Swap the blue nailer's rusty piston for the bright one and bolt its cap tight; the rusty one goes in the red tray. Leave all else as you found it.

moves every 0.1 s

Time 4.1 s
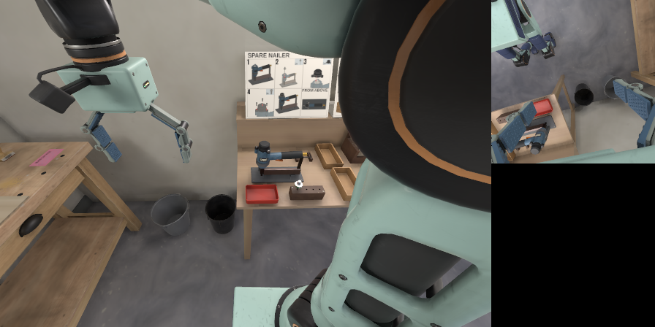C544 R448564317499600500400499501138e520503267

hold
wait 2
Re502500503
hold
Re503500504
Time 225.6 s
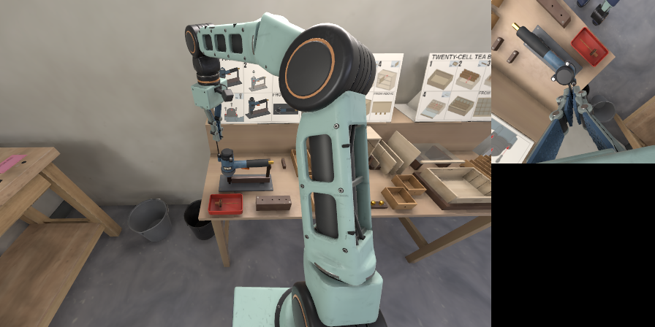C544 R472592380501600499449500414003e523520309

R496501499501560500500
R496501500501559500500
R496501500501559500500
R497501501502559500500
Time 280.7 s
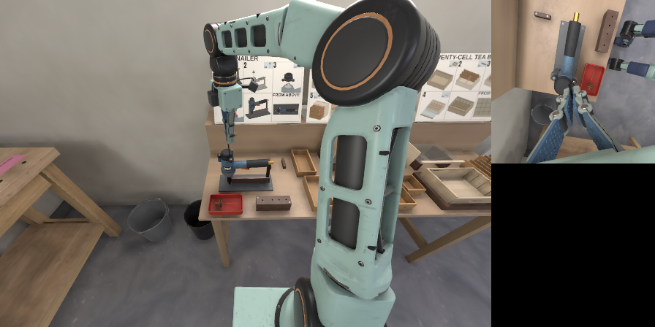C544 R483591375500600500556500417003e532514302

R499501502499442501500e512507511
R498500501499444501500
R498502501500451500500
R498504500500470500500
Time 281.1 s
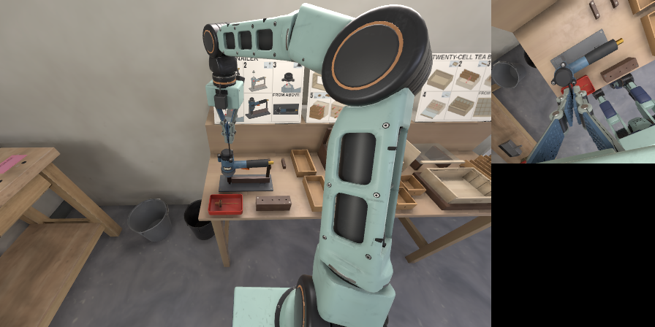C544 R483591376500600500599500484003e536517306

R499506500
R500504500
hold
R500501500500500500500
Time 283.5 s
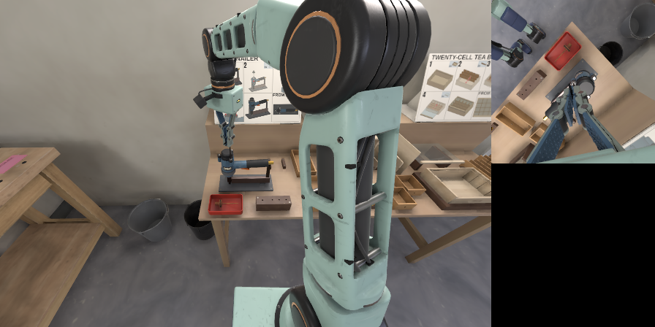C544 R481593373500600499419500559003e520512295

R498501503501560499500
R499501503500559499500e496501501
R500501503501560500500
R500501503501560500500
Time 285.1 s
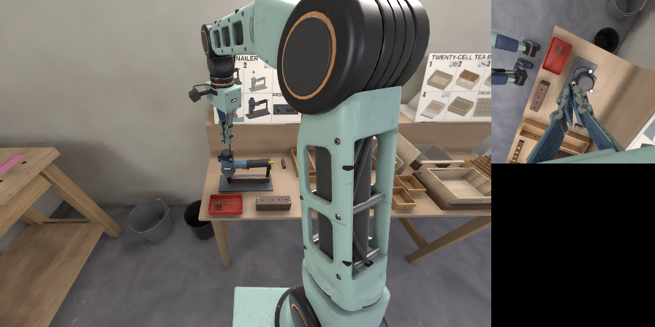C544 R481591373500600500427500568003e520512295

R502500499499441500500
R502500500499440501500
R503500500499441501500
R503500500500440501500
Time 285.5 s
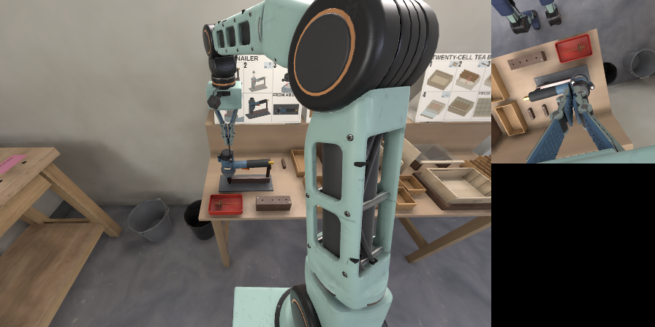C544 R482591373500600499401500486003e523512296

R502500501500439500500e511502504
R502500502500440500500
R502501502499440500500
R501500502499441501500
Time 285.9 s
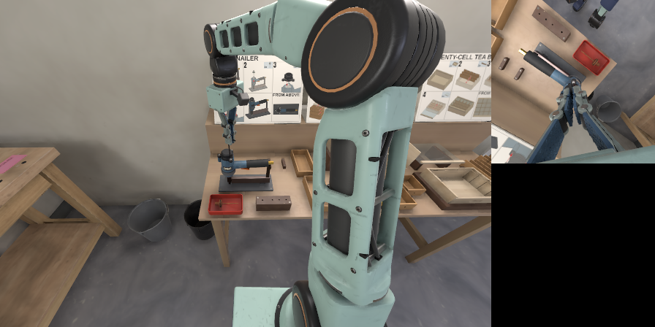C544 R483591374500600499450499414003e527513298

R500500503500441501500
R500500503500441501500
R500500503500440500500
R499500502500439500500
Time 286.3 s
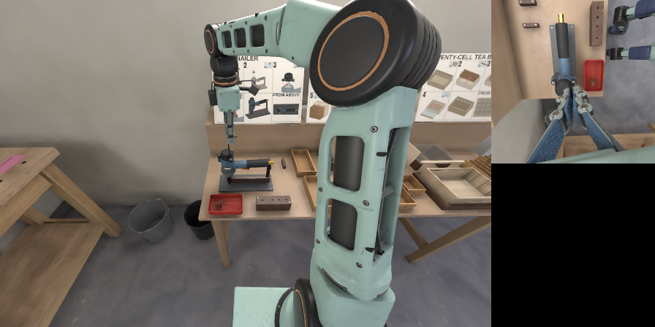C544 R483591375500600500535500406003e531514301

R499501502500440501500
R498501502500441501500
R498501501500445500500
R498502500499451500500
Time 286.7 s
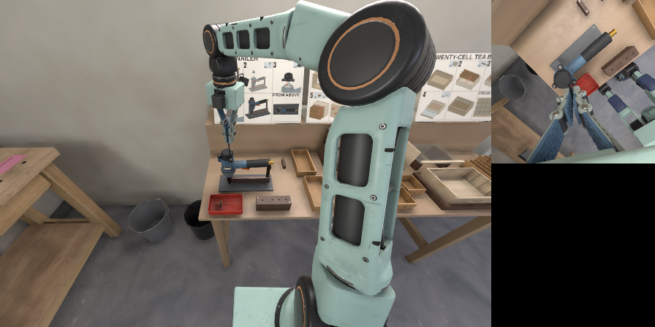C544 R483591375500600500594500467003e534516304

R499504500499470500500
R500505501e505504504
R500504500
R500502500500500500500
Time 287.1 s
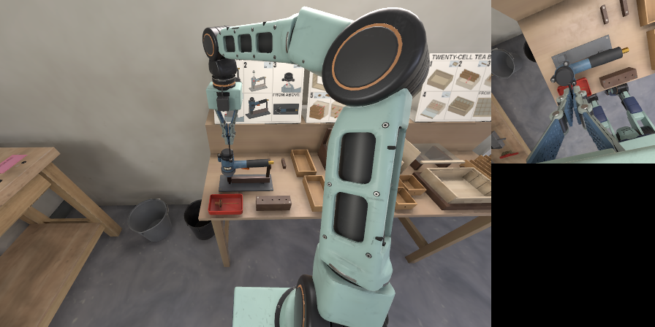C544 R482593376500600499600500493003e536517306

hold
hold
R501501500500521500500
R502501499501543500500
R501501498501551499500
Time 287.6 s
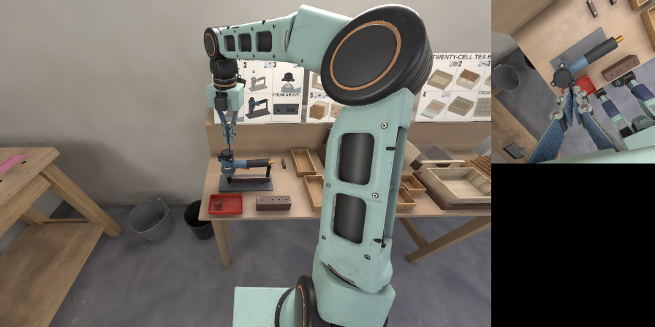C544 R483593375499600500593500463003e535516304

R501501499500552499500
R501501499500552500500
R501500498500548500500
R500497499500528500500
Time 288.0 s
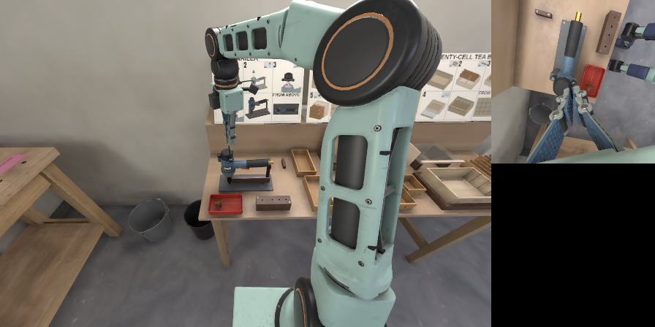C544 R484593375500600500542500409003e531514301

R499494500500502500500
R499494501500477500500
R499497501500460501500
R499500502499452500500
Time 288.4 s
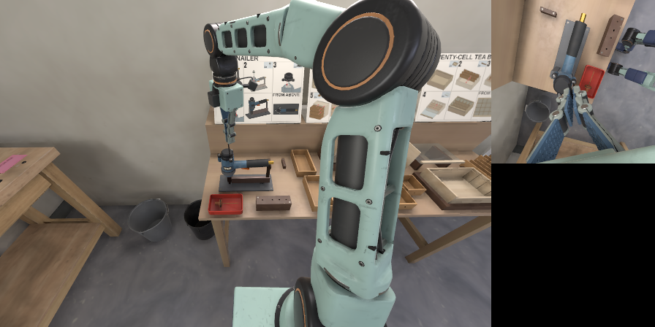C544 R483591375500600500563500422003e532514302

R499501502499450500500
R498501502500451501500
R498502501500454501500
R499504500500471500500
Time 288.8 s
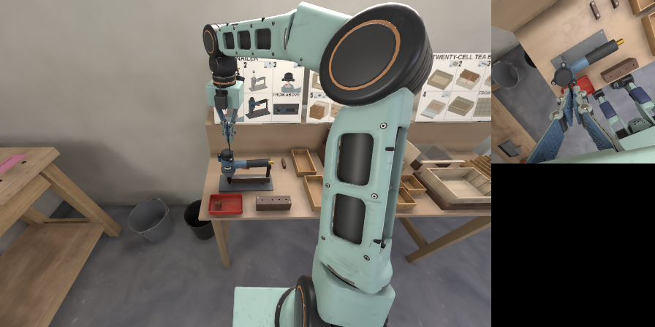C544 R482591376500600500599500484003e535517305

R499506500500490500500
R500504500
hold
hold
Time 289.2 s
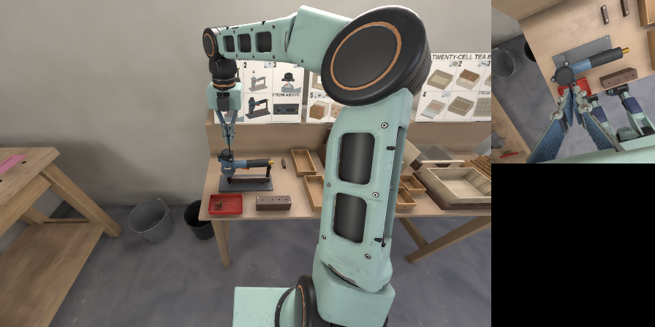C544 R482593376500600500600500493003e535517306

R501501500500522500500
R502501499500544500500
R502501499500553499500
R501501498500554499500e493496494
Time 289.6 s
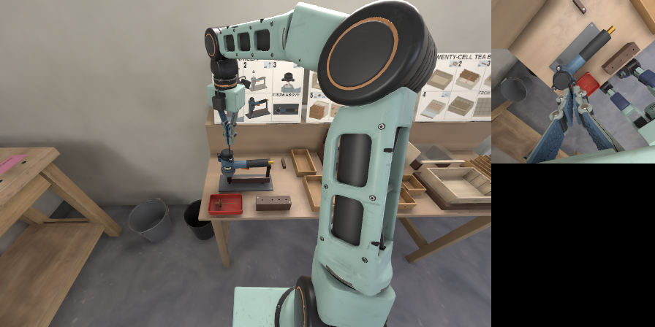C544 R483593375499600500583500444003e533515303

R501501498500554499500
R500501498500553500500
R500501498500553500500
R499501498500551500500
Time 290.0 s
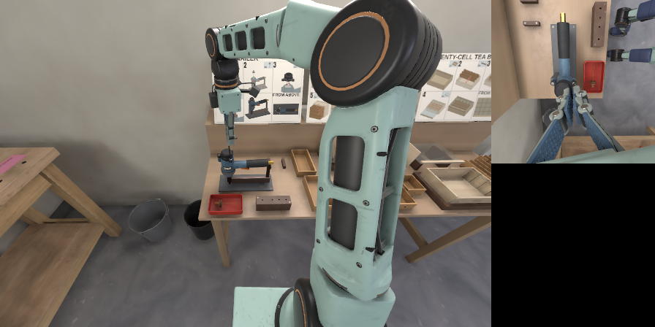C544 R484593375500600500518500402003e530514300

R499501498500543500500
R498501498500532500500
R498501499500528500500
R498501499500527500500
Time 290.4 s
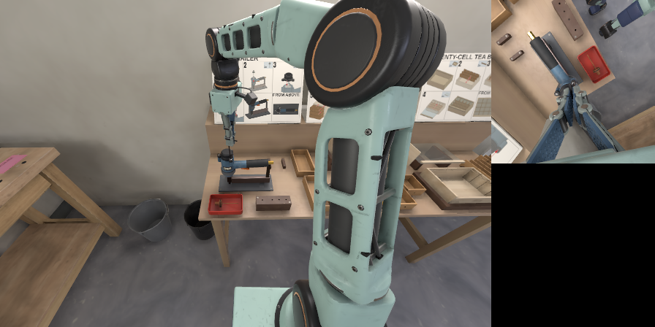C544 R484593374499600499465499406003e528513298

R498501499500526499500
R498501499501526499500
R498501500501527499500
R498501500500526499500
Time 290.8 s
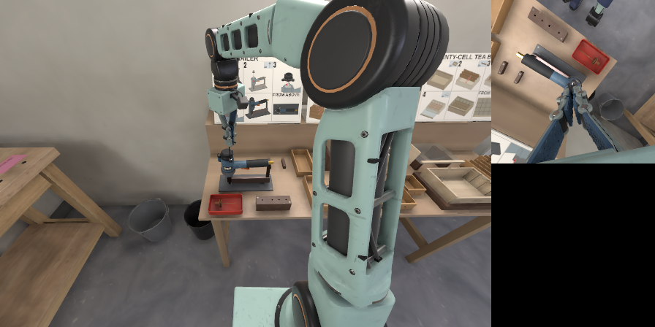C544 R483593373499600500432499426003e526512297

R498501500500520499500
R498501500500513500500
R498501501500510499500
R498501501500510499500
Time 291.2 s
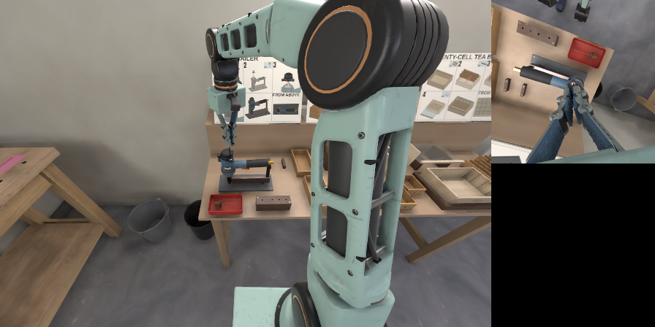C544 R483593373499600500419499441003e525512297

R498501501500510499500
R498501501500510499500
R498501501500510499500
R498501501500510499500
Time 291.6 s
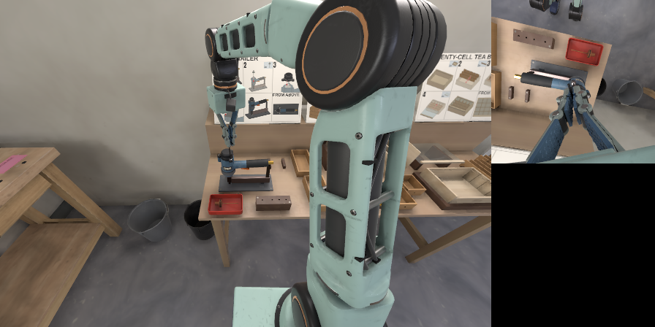C544 R483593373499600499412499453003e525512296

R498501501500510499500
R498501501500510499500
R498501501500510499500
R498501501500510499500
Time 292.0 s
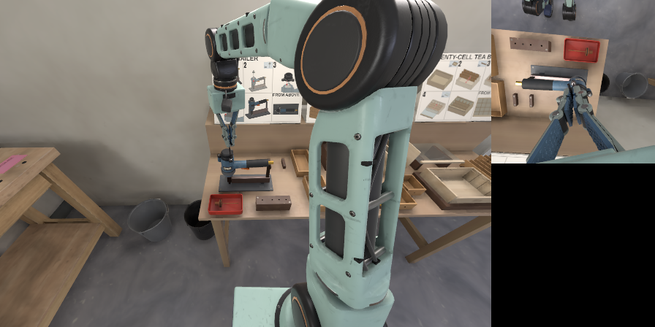C544 R483593373499600500406499466003e524512296

R498501501500511499500
R498501502500511499500
R498501502500510499500
R498501502500510499500
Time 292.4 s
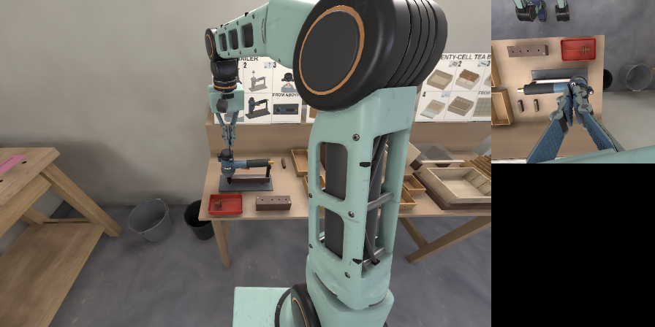C544 R483593373499600500403499477003e524511296

R498501502500511499500
R498501502500511499500
R498501502500510499500
R498501502500510498500
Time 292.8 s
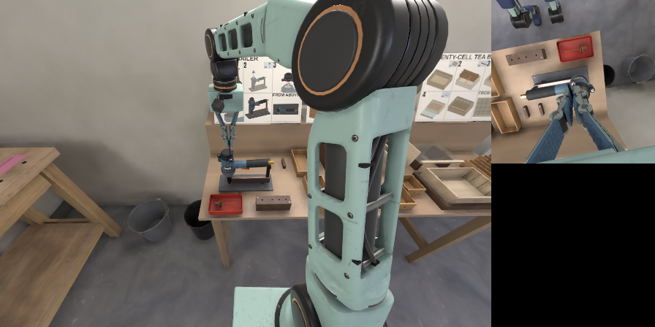C544 R482593373498600500400498491003e523511295

R498501502500511498500
R499501502499511499500
R500501503499511500500
R500500501500499500500
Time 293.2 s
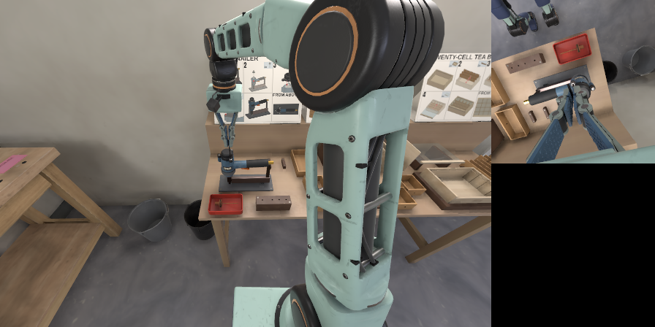C544 R482593373499600500400499504003e523511295

hold
hold
hold
hold
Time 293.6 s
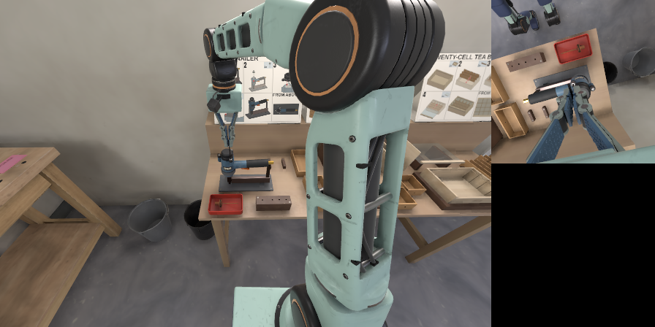C544 R482593372499600500400499499003e523511295

R500501502500491499500
R500501503500484499520
R500501503501488500500
R500501501501495500500
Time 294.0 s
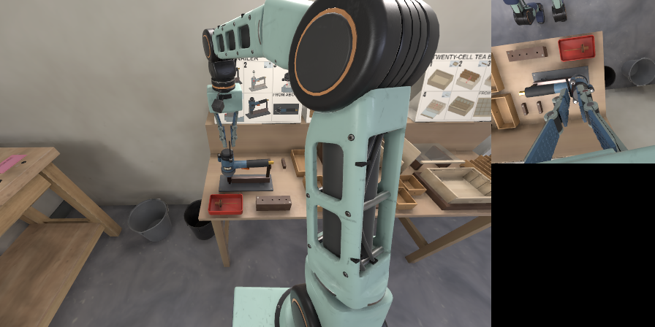C544 R482593373500600500401500484023e523512296

hold
R500500500
hold
hold
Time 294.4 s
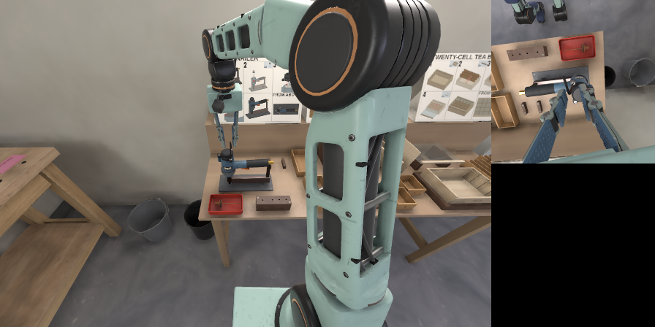C544 R482593373500600500401500484026e523512296

R500490500
R501479500500498501506
R503475501503490504500
R506478501507481508500
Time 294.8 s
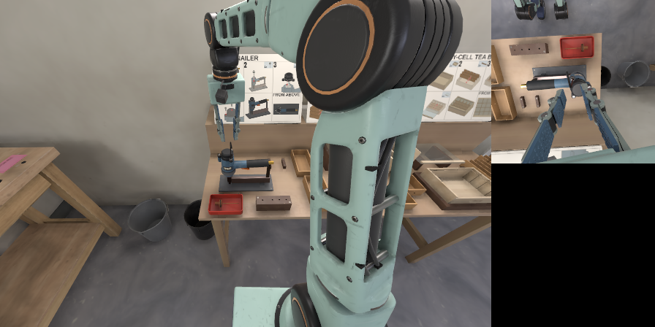C544 R483585373496600503404497474032e524510293

R509487502511470513500
R511496502513463517500
R512500502513461517500
R511500502514460517500
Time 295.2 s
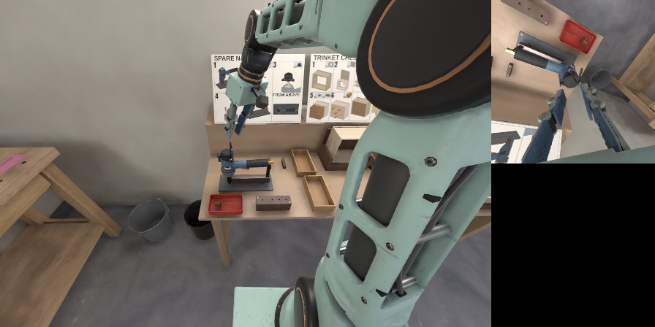C544 R488583374468594513433487427032e532506282

R510500502514460517500
R512500503514460518500
R512501503514460518500
R511506502514460517500
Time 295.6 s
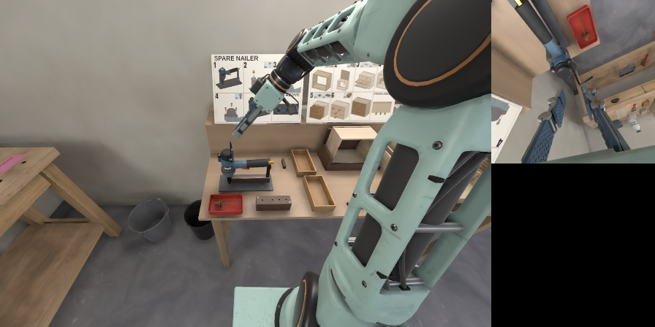C544 R493583375440580504488496401032e540507285

R508512501513465515500
R504518500510474512500
R501517499506485507500
R500510499502493503500
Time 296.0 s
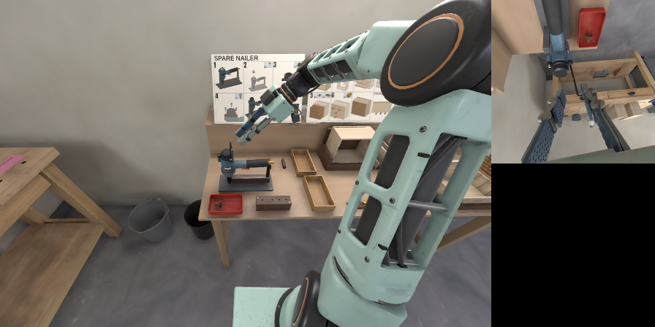C544 R495590375429570491521509403032e550514297

hold
hold
hold
R494507498501501500488
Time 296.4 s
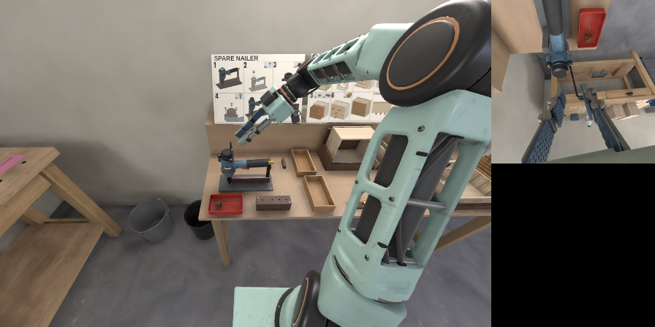C544 R495590375429570491522509403032e550514298

R488514496501501502500
R483517495
R483518497
R486514498500500501500
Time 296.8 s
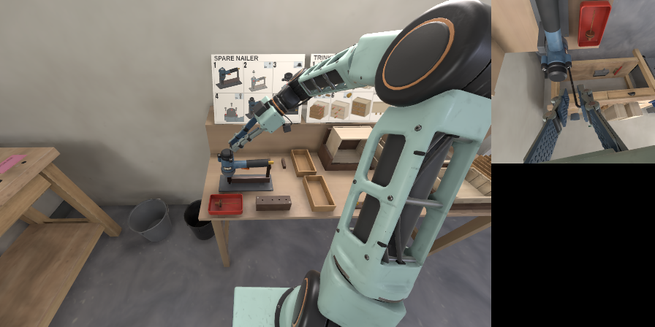C544 R488598374428569491521510403020e550515299

R491509498
R496504499
hold
hold
R500500500500500500480
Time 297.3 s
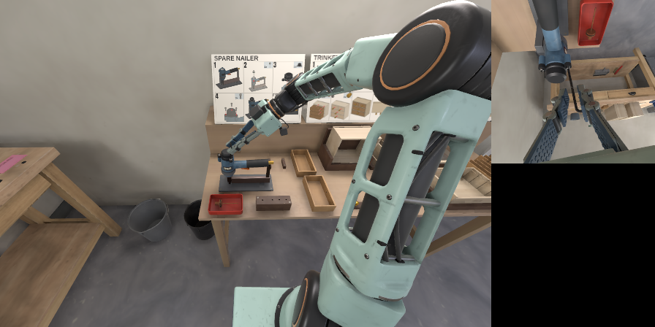C544 R486599373427568492521510403020e549515300

hold
hold
hold
hold
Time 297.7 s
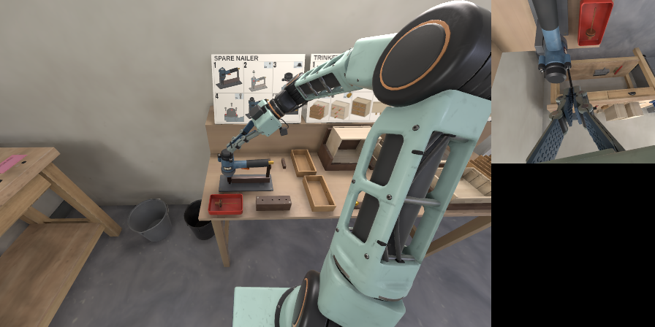C544 R486599373427568492521510403004e549515300

hold
hold
hold
R503493500
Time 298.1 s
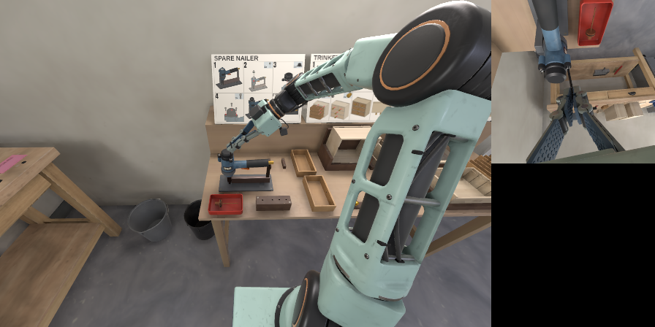C544 R486599373427568491521510403003e549515300

R508486500500501500500
R520482503495506499500
R530482508488512498500
R535488515477522498500
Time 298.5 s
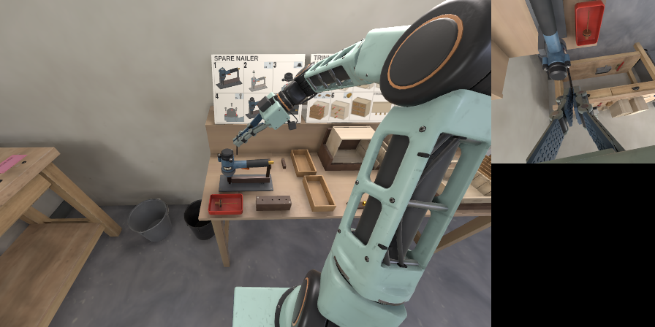C544 R494592375428569493512502401003e550514297

R536495520468531497500
R536501523464536496500
R536506525463537496500
R536513527462537496500
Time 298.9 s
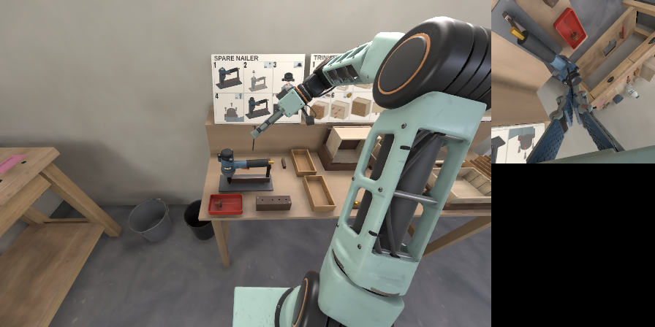C544 R509592384428569494463455419003e553519304

R536520529463537497500
R535524529464537497500
R535524528464538497500
R534525529464538497500
